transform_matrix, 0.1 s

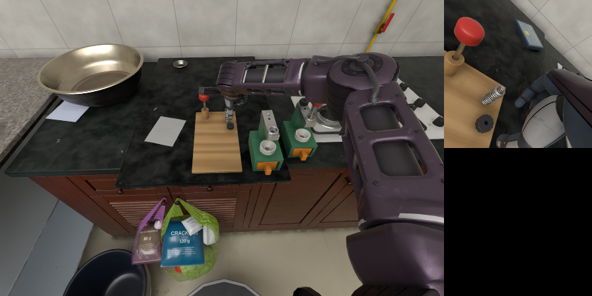R 641 -151 101, -2 -3 -100, 92 -38 0, 26, tips 13 12 104, 13 66 105, 5 36 62, -8 34 56, -18 33 50. Base. Head -11 50. Camera 127 -17 539, 63 -12 -77, -19 -98 0
matrix: 0.381 0.925 -0.017 0.641 0.924 -0.381 -0.031 -0.151 -0.035 -0.004 -0.999 0.101; gripper: 0.026; thumb: 0.013 0.012 0.104; index: 0.013 0.066 0.105; middle: 0.005 0.036 0.062; ring: -0.008 0.034 0.056; little: -0.018 0.033 0.050
base: 0.000 0.000 0.000
head: -0.191 0.874

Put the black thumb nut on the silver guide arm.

matrix: 0.468 0.884 -0.006 0.649 0.884 -0.468 -0.005 -0.149 -0.007 -0.003 -1.000 0.076; gripper: 0.027; middle: 0.005 0.036 0.063; ring: -0.008 0.033 0.055
